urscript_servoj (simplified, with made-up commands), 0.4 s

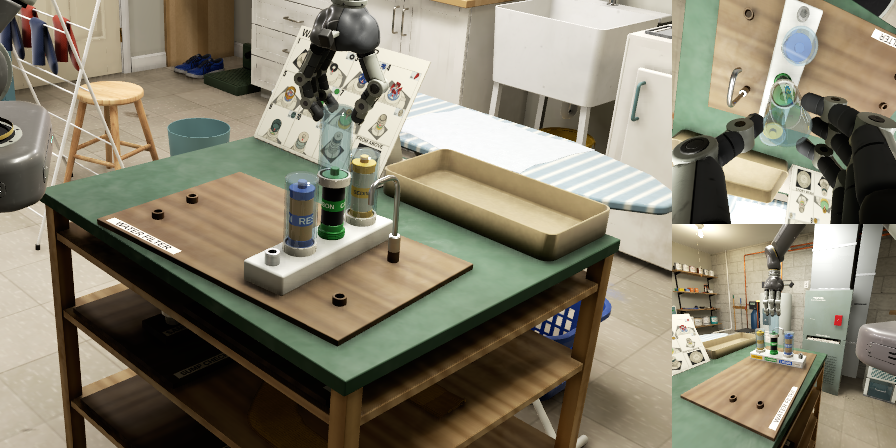R joints -20 32 -11 86 -14 76 -157, 641 129 293, -3 1 -100, -79 61 3, 52, tips 0 -34 175, 30 27 177, 0 41 179, -30 27 177. Torso joints 880. Base. Camera 280 -1326 754, 22 88 -41, 97 -22 5
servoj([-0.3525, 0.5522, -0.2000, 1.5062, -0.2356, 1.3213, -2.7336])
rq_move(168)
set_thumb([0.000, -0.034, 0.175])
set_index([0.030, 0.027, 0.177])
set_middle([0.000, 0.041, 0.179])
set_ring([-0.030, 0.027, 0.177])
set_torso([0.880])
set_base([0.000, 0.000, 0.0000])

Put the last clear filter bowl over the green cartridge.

servoj([-0.3507, 0.6236, -0.1958, 1.5654, -0.1598, 1.1605, -2.6981])
rq_move(193)
set_thumb([0.000, -0.018, 0.171])
set_index([0.030, 0.023, 0.175])
set_middle([0.000, 0.018, 0.174])
set_ring([-0.030, 0.024, 0.176])
set_base([0.000, 0.000, 0.0001])
